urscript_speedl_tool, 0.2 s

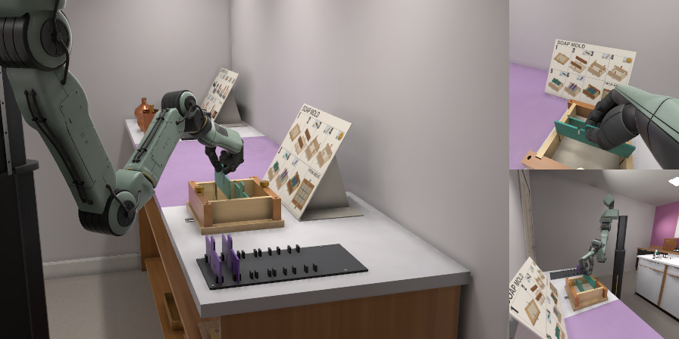R -93 410 1720, -9 88 46, 97 -2 23, 0, tips 19 46 148, 31 64 150, 8 64 149, -14 51 68. Base. Camera 559, 0 24 97, 100 1 0

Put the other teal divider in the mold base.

speedl(in_tool([-0.006, 0.000, 0.013, 0.00, 0.00, 0.00]), a=5)
rq_move(255)
set_thumb([0.000, 0.000, 0.000])
set_index([0.000, 0.000, 0.000])
set_middle([0.000, 0.000, 0.000])
set_ring([0.000, 0.000, 0.000])
set_base([0.000, 0.000, 0.00])
